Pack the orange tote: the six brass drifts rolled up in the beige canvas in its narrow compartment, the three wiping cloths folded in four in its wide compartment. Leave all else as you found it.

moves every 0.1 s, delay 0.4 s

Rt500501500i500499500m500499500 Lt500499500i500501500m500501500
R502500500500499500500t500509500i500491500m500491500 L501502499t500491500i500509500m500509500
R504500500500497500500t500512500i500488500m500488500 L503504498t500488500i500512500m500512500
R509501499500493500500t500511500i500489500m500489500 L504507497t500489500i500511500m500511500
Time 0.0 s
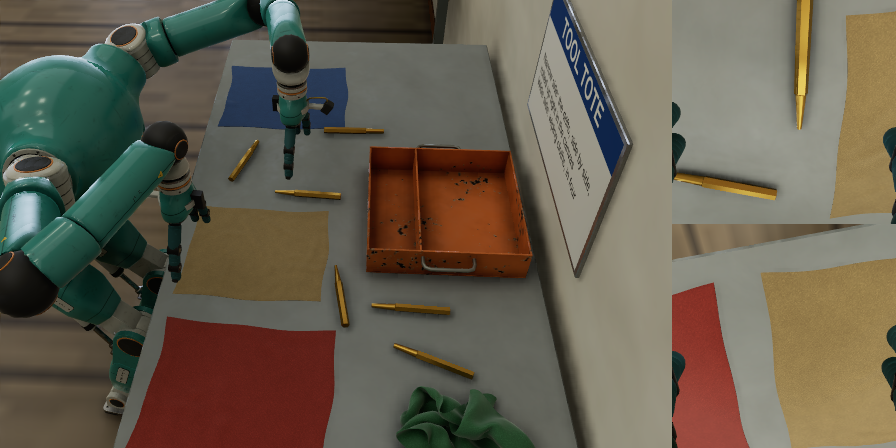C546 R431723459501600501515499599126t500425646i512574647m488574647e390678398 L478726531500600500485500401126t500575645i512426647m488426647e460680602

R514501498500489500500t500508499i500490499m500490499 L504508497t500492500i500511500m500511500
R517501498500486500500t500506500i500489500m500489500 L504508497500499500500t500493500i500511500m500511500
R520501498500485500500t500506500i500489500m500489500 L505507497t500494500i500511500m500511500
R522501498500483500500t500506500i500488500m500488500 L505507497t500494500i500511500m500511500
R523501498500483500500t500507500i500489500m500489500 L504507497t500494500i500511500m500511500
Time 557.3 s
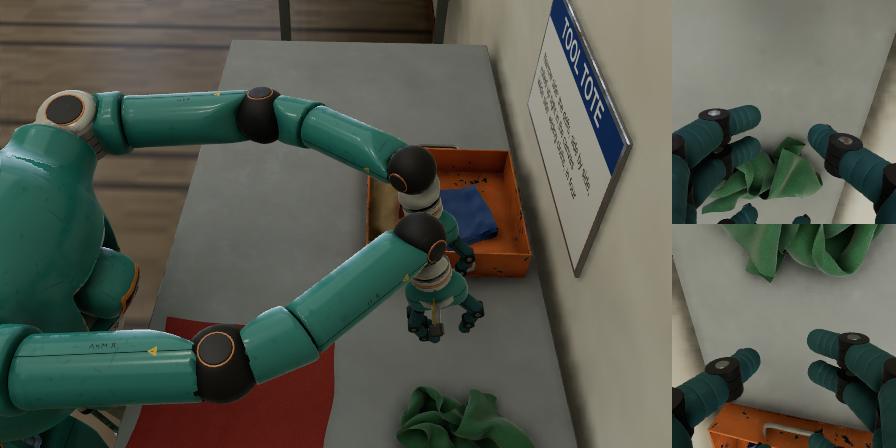C546 R544715406529595508404529504030t500476645i512523647m488523646e465670360 L545715431529595491596471501030t500524646i512477647m488477647e468668481

R476501489499501504500 L477501501502501504500
R470501487498501505500 L472501500502501505500
R465501484498501506500 L466501501503502506500
R462502483498501507500 L462501502503502507500
R460501482498500507500 L460502502503501507500
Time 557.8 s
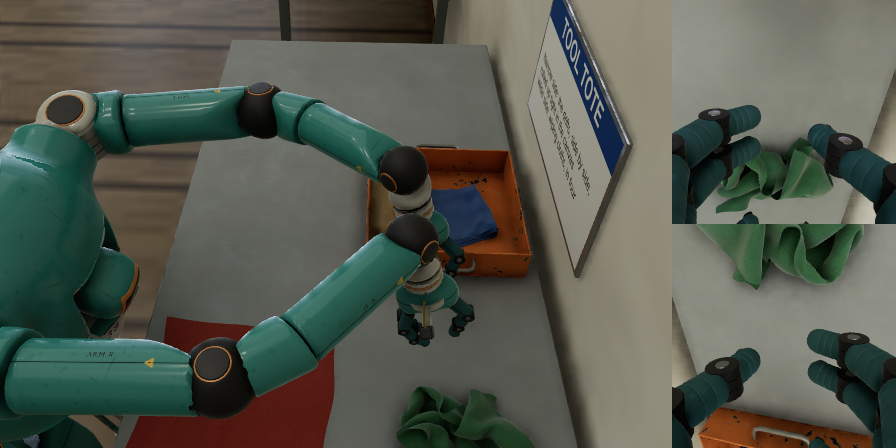C546 R539715403527596507404526505030t500476645i512523647m488523646e465671354 L539715432527596492596473500030t500524646i512477647m488477647e468668486

R459501482498500507500e492499472 L459502502503501507500
R459502482498501507500 L458502501503502507500
R458503483498501507500 L458503501503502507500
R458503483498501506500 L457505501502501506500
R458505484499500505500 L458505502501500504500
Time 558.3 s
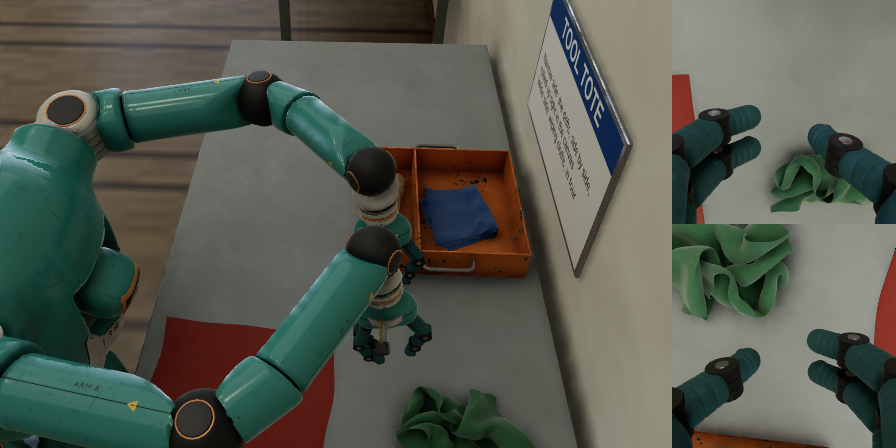C546 R520715395517598503402517505030t500476645i512523647m488523646e462673338 L521716432517599496599483497030t500524646i512477647m488477647e467668494

R457506485500500504500 L458506501500500503500
R457506485500500503500 L459506501500500503500
R458505485500500503500 L459506501500500504500
R460505486500500503500e483498476 L461506501
R463505487500500503500 L465505500500500503500
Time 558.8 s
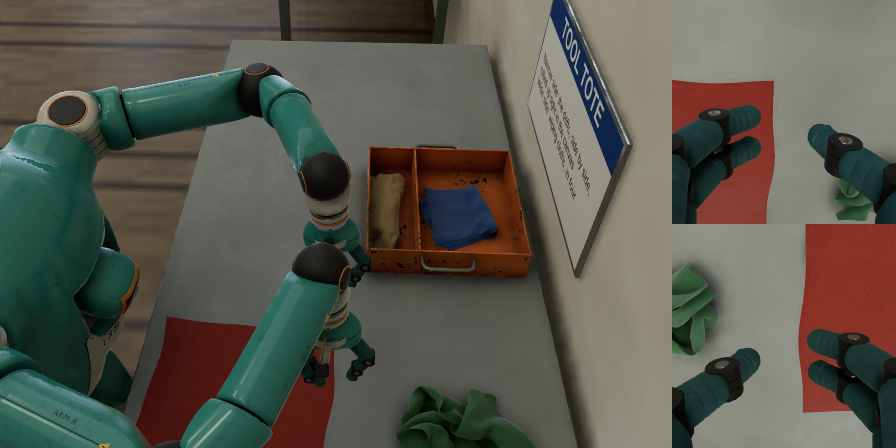C546 R497717386508600500400508506030t500476645i512523647m488523646e455674323 L498718433507600500600493494030t500524646i512477647m488477647e465669502

R466506488500500503500 L469505500500500503500
R470506490500500503500 L473507501
R474507491 L477508501500500502500
R479508493500500502500 L481509501
R482509495 L484509500
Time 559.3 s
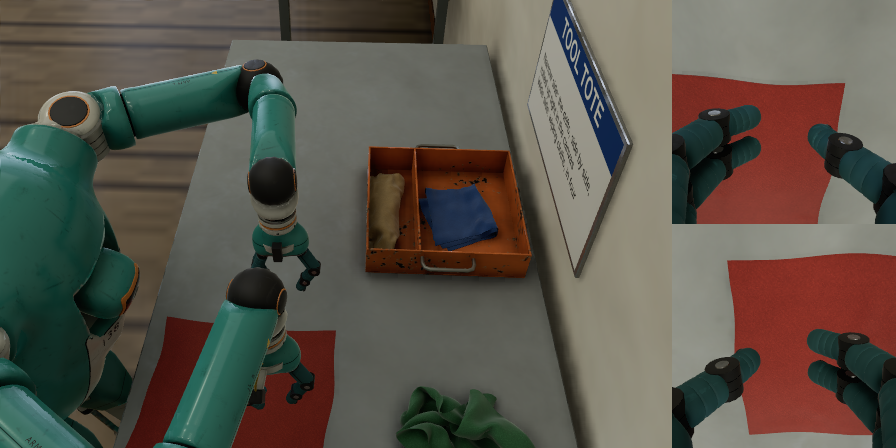C546 R477720379504600500400504506030t500476645i512523647m488523646e446674310 L478721433504600500600496494030t500524646i512477647m488477647e464671507

R487510497 L488510500
R491510497 L492509500
R494509498 L495508500
R496507500 L496506500
R498504500
